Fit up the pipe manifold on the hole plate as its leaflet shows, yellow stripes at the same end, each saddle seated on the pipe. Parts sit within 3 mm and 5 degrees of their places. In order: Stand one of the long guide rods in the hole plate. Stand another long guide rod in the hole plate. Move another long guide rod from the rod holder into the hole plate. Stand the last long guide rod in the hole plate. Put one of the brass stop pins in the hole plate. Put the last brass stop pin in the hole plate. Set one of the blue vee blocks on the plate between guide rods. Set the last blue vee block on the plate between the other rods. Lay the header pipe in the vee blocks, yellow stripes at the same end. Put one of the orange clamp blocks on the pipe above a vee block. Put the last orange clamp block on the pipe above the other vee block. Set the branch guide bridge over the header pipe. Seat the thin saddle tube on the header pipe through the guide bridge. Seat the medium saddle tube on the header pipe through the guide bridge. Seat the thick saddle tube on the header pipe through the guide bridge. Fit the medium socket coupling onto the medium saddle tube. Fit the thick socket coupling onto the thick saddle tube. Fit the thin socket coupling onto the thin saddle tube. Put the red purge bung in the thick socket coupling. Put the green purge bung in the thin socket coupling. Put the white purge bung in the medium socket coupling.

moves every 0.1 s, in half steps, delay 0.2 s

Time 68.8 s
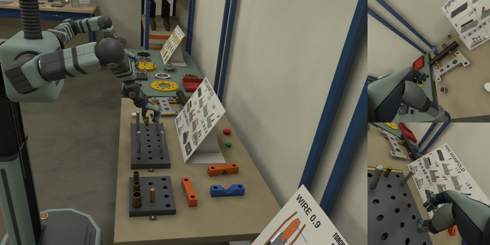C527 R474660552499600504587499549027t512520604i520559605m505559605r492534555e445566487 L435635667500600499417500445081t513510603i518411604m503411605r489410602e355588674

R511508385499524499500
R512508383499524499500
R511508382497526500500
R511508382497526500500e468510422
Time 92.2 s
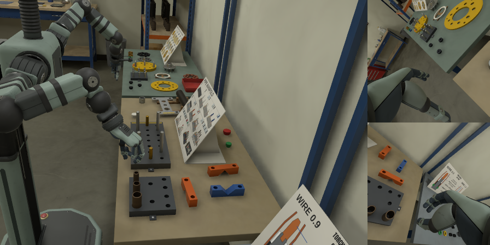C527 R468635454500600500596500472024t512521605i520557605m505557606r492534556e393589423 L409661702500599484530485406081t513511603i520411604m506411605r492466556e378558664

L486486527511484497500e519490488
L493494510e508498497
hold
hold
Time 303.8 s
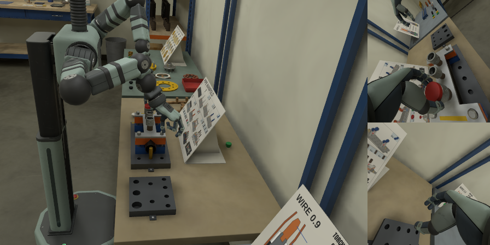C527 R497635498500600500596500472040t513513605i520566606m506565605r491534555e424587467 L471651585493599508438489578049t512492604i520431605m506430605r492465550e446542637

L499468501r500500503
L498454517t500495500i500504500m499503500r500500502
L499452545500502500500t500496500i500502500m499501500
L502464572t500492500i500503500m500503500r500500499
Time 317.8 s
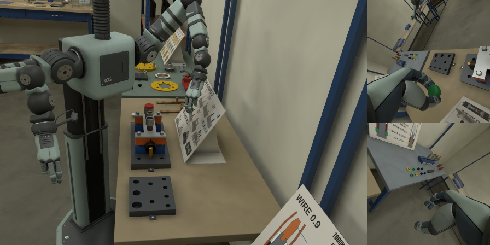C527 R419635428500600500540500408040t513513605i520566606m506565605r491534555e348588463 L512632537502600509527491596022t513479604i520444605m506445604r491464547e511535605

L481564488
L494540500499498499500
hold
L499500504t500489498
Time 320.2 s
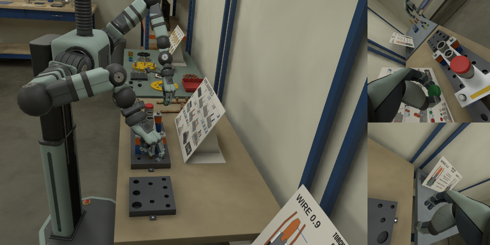C527 R487635463500600500589500454040t513513605i520566606m506565605r491534555e411588446 L487648597496600508459491591022t513479605i520444605m506444605r491464547e455541654

B490494546
B492496535
B494498525
B497499513
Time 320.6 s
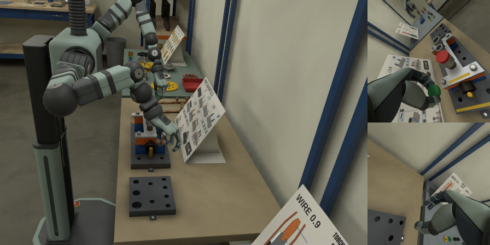C527 R498635478500600500595500469040t513513605i520566606m506565605r491534555e424588448 L477648610495600507444491583022t513479605i520444605m506444605r491464547e439542660

hold
hold
hold
hold
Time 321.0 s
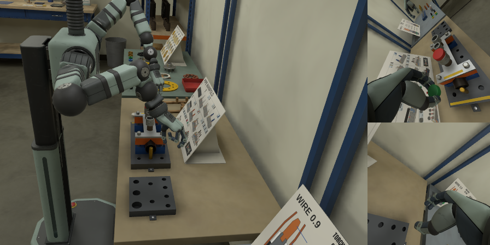C527 R500635480500600500596500472040t513513605i520566606m506565605r491534555e426588449 L475648612495600507443491581022t513479605i520444605m506444605r491464547e436542661

hold
hold
L497476492
L496456475
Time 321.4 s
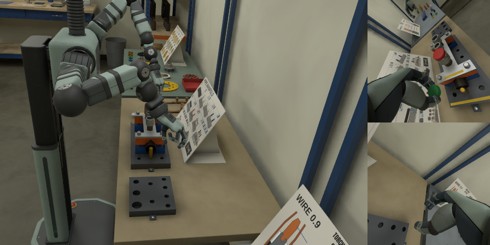C527 R500635480500600500596500472040t513513605i520566606m506565605r491534555e426588449 L475648612495600507443491581022t513479605i520444605m506444605r491464547e436541661

L493454442500498500500
L489468414500496500500
L489484397500494500500
L490496396
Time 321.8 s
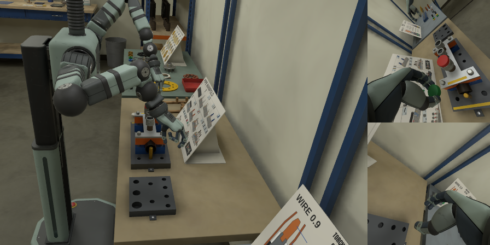C527 R500635480500600500596500472040t513513605i520566606m506565605r491534555e426588449 L475640604495600507442491581022t513479605i520444605m506444605r491464547e435535653

L491508397499496499500
L490516401499496499500
L490524420
L492526447499498499500
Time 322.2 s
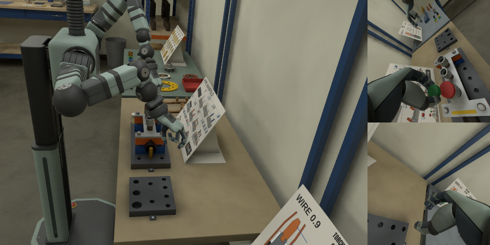C527 R500635480500600500596500471040t513513605i520566606m506565605r491534555e426588449 L474640581495600507439491579022t513479605i520444605m506444605r491464547e441534633

L495518473
hold
L499500501
hold
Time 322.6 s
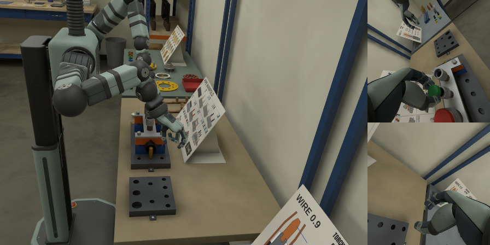C527 R500635480500600500596500472040t513513605i520566606m506565605r491534555e426587449 L473645571495600506438492578022t513479605i520444605m506444605r491464547e444537625

hold
hold
hold
hold
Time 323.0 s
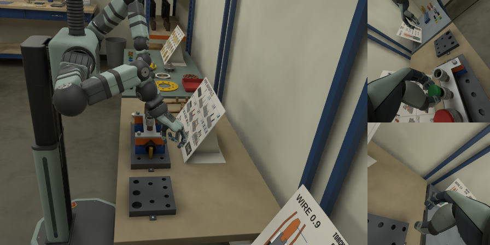C527 R500635480500600500596500472040t513513605i520566606m506565605r491534555e426588449 L473645571495600506438492578022t513479605i520444605m506444605r491464547e444537625

L497500506
hold
L497500506
hold
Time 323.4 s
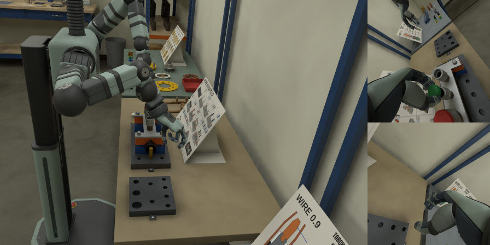C527 R500635480500600500596500472040t513513605i520566606m506565605r491534555e426588449 L473645572495600506438492578022t513479605i520444605m506444605r491464547e444537626

hold
L499502499499500501500
L499506499
L500510500
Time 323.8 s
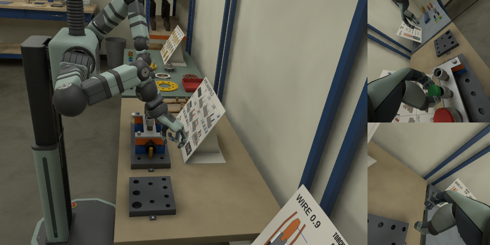C527 R500635480500600500596500472040t513513605i520566606m506565605r491534555e426588449 L473645572495600506438492578022t513479605i520444605m506444605r491464547e445537626

L499512501499500499500
L496520502
L494524503
L497516503
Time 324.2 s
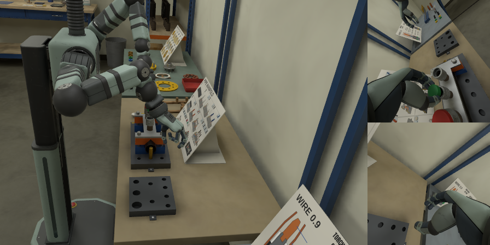C527 R500635480500600500596500472040t513513605i520566606m506565605r491534555e426588449 L473648571495600505438493578022t513479605i520444605m506444605r491464547e447540625

L497506503
hold
hold
Lt501491498i500505499m500502500
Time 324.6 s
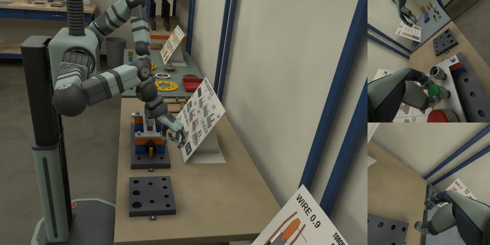C527 R500635480500600500596500472040t513513605i520566606m506565605r491534555e426588449 L473650571495600505438493578022t513479605i520444605m506445604r491464547e448541625

Lt500497500i500502500m500501500
Lt500501500i499500500m500499500
Li499499500
Lt500501500m500499500
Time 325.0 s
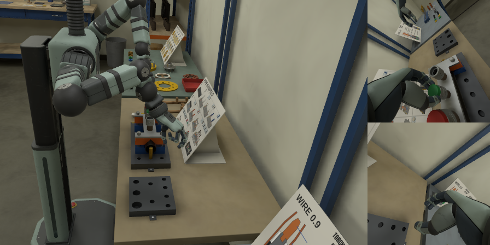C527 R500635480500600500596500472040t513513605i520566606m506565605r491534555e426588449 L473650571495600505438493578024t513480605i520444606m506444604r491464547e448541625

Li500499500m500498500
Lt500503500i500497500m500496501
Lt500505500i500493500m500493501r500501502
Lt500504500i500495500r501502505
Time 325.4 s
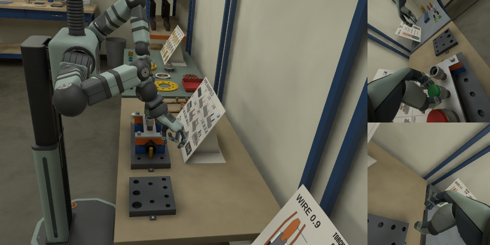C527 R500635480500600500596500472040t513513605i520566606m506565605r491534555e426588449 L473651572495600505438493578027t512482605i520442606m506443604r491464547e448541625

Lr501502505
Lr500501505
Lr500500504
L499496501r500500503
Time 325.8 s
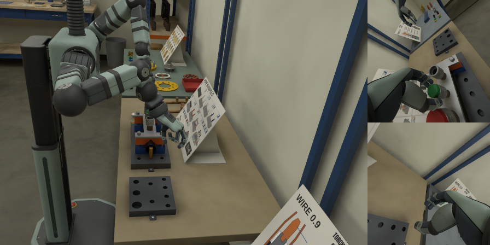C527 R500635480500600500596500472040t513513605i520566606m506565605r491534555e426588449 L473651572495600505438493578037t512486605i520437606m506436605r492466552e448541625

L499478501t500499500
L499454504t500501500i500499500m500499501
L498432520t500504500i500495500m500495501
L500424541m500495500
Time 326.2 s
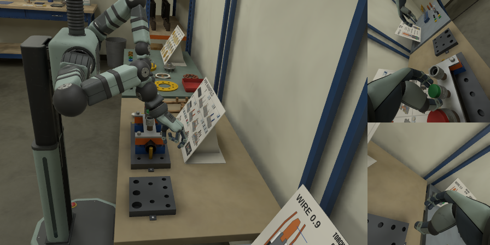C527 R500635480500600500596500472040t513513605i520566606m506565605r491534555e426588449 L473648572495600505438493578037t512486605i520436606m506436605r492466555e445538626

L506458573499500499500
L508504597497500497500
L507538607
L504552605499500499500
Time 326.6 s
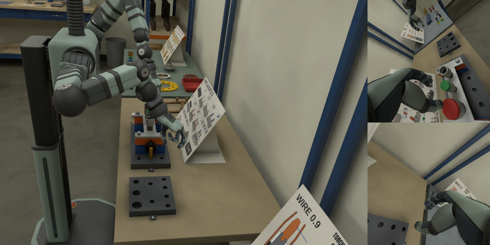C527 R499635480500600500596500472040t513513605i520566606m506565605r491534555e426587449 L474638585496600504438494578045t512489605i520432606m506431605r492466555e438533640

L491560601499500499500e508552594
L479562600497500497500
L464560598
L456558595499500499500
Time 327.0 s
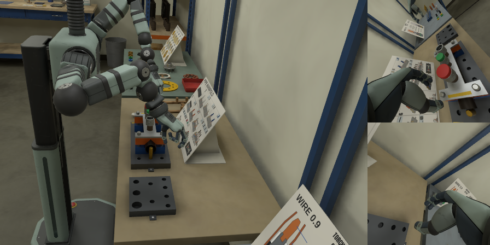C527 R500635480500600500596500472040t513513605i520566606m506565605r491534555e426588449 L474649603497600503438496578045t512489605i520432606m506431605r492466555e439544660

L447556590499500499500
L441556585
L434556581500500497500
L431558578498500496500
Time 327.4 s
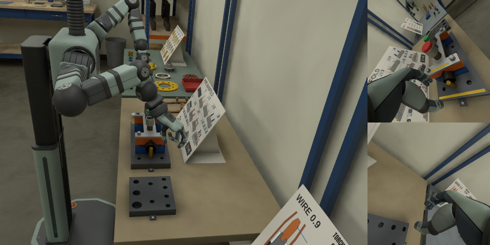C527 R500635480500600500596500472040t513513605i520566606m506565605r491534555e426588449 L465661623498600501438498578045t512489605i520432606m506431605r492466555e431555678

L434566572
L440574565
L457572544
L476564526500500500500
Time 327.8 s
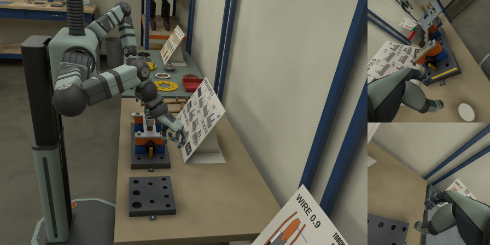C527 R499635480500600500596500472040t513513605i520566606m506565605r491534555e426588449 L451674638500600500437500578045t512489605i520432606m506431605r492466555e419568691

L489538512
L494514503
hold
hold
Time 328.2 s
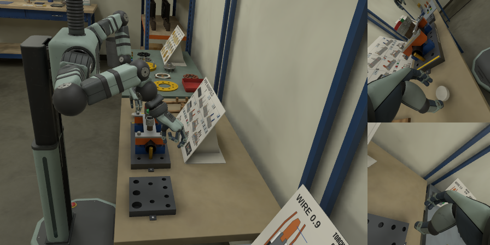C527 R500635480500600500596500472040t513513605i520566606m506565605r491534555e426588449 L446685643499600500438500578045t512489605i520432606m506431605r492466555e418576694

hold
hold
L500498500
L500498497
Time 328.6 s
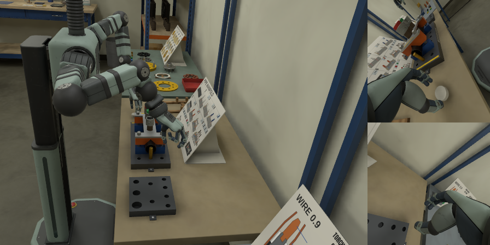C527 R500635480500600500596500472040t513513605i520566606m506565605r491534555e426588449 L446685643500600500437500578045t512489605i520432606m506431605r492466555e418576694

hold
hold
hold
L496514502499500499500
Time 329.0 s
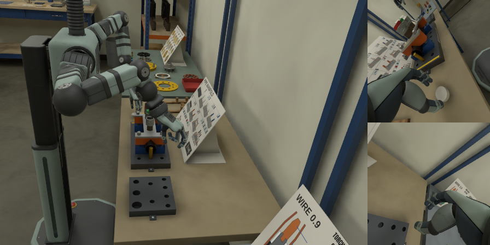C527 R500635480500600500596500472040t513513605i520566606m506565605r491534555e426588449 L446685642500600500437500578045t512489605i520432606m506431605r492466555e418576694

L496528502
L496534502
L497532500t500497500i500502500m500502500e506532503
L497522500t500494500i500505500m500505500e500524503
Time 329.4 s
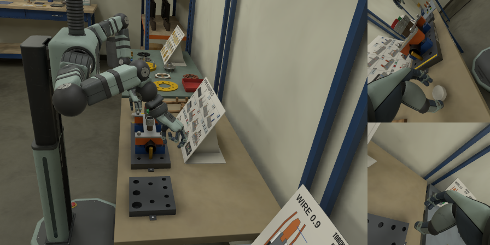C527 R500635480500600500596500472040t513513605i520566606m506565605r491534555e426588449 L446690643500600500438500578045t512489605i520432606m506431605r492466555e419580694

L497510500
Lt500495500i500505500m500505500
Lt500495500i500506500m500505500
Lt500495500i500506500m500505500
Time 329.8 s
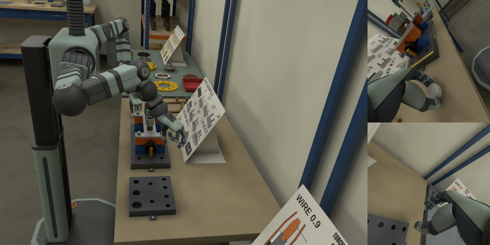C527 R500635480500600500596500472040t513513605i520566606m506565605r491534555e426588449 L446693642500600500438500578035t512484605i520437606m506436605r492466555e419584695

Lt500498500i500506500m500505500
Lt500497499i500502499m500501499
Lt501491498i500503499m500502499r500500499
Lt501486497i499504499m499503499r500500497
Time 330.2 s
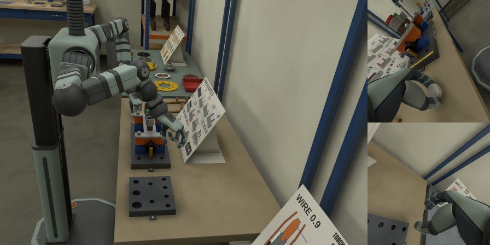C527 R500635480500600500596500472040t513513605i520566606m506565605r491534555e426588449 L446693642500600500437500578030t512483605i520441606m506440605r492466555e419584695

Li499506499m499505499
Li499507498m500506498r500500498
L497486500r500500498
L500466500r500500498
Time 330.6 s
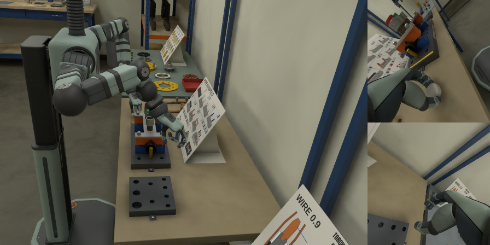C527 R500635480500600500596500472040t513513605i520566606m506565605r491534555e426588449 L446693643500600500437500578028t512481604i520440605m505439605r492466552e419584695

L508438494r500500498
L516416485
L534412472r500500498
L552418458
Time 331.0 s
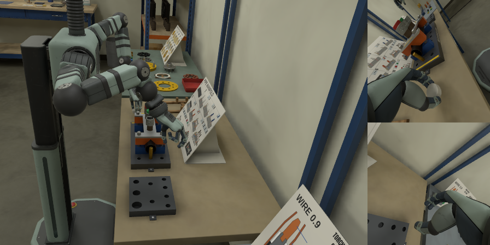C527 R500635480500600500596500472040t513513605i520566606m506565605r491534555e426588449 L448681641500600499437501578028t512481605i520441605m506440605r492466550e417573694

L569434446
L578448439r500499499
L578460433
L576462429
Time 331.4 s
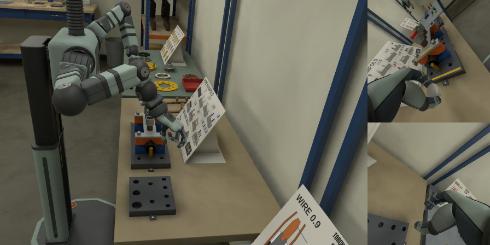C527 R500635480500600500596500472040t513513605i520566606m506565605r491534555e426588449 L463666629500600500438500578028t512481605i520441605m506440605r492465548e426561685

L572460422
L566460419t502488497r500499499
L557458414
L547458410500500500500
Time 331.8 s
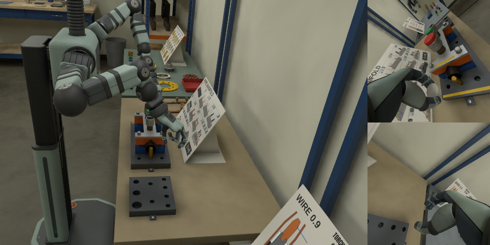C527 R500635480500600500596500472040t513513605i520566606m506565605r491534555e426588449 L477659615500600500438500578028t512481605i520441605m506440605r492465548e440554670

L534454404
L520454402
L503456402e514474429
L487456401
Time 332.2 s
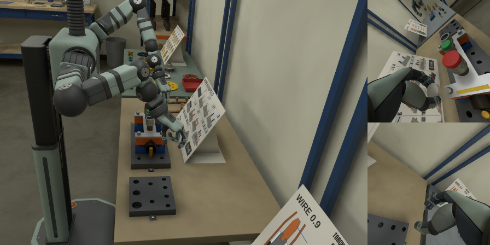C527 R500635480500600500596500472040t513513605i520566606m506565605r491534555e426588449 L485650595500600500438500578028t513481604i520441605m506440605r492464547e447547653

L475456401
L462462403
L455472401
L456486406
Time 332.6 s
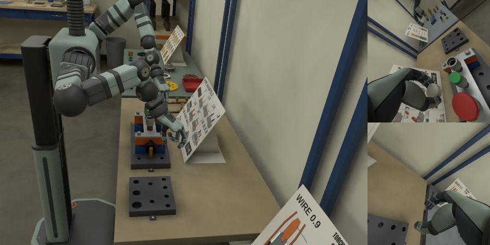C527 R500635480500600500596500472040t513513605i520566606m506565605r491534555e426588449 L482642574500600500438500578028t513481604i520441605m506440605r492464547e447541637

L466512428
L478532456
L489528482
hold
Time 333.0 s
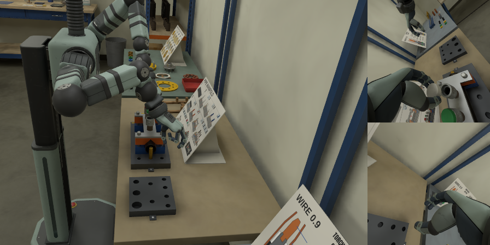C527 R500635479500600500596500472040t513513605i520566606m506565605r491534555e426587449 L475644558500600500438500578028t513481604i520441605m506440605r492464547e447541622

hold
L494498503
hold
Lt500488497
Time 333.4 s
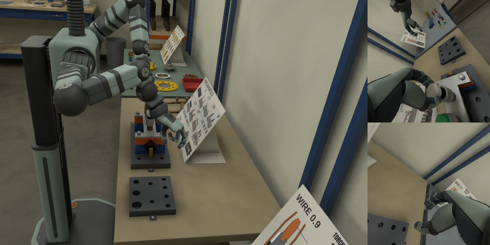C527 R500635480500600500596500472040t513513605i520566606m506565605r491534555e426588449 L475645558500600500438500578028t513481604i520441605m506440605r492464547e448541621

hold
hold
L499500504
L497500506
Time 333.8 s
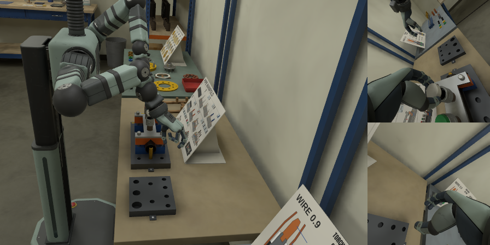C527 R500635480500600500596500472040t513513605i520566606m506565605r491534555e426588449 L475645558500600500438500578028t512481604i520441605m506440605r492464547e448541620

hold
hold
hold
L497502500
L496506499503500500500
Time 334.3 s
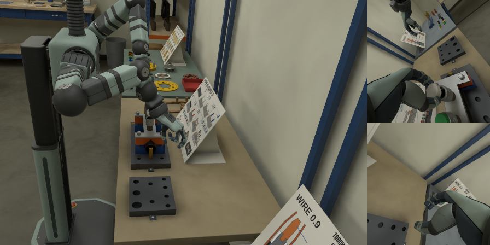C527 R500635480500600500596500472040t513513605i520566606m506565605r491534555e426588449 L474645558500600500438500578028t512481604i520441605m506440605r492464547e448542621

L496510499
L496514499
L499520501
L500524503
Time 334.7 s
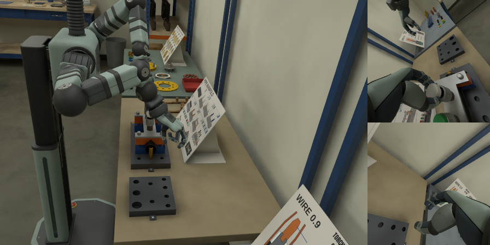C527 R500635480500600500596500472040t513513605i520566606m506565605r491534555e426588449 L474647558500600501438499578028t512481604i520441605m506440605r492464547e449543619

L500516503
hold
hold
hold
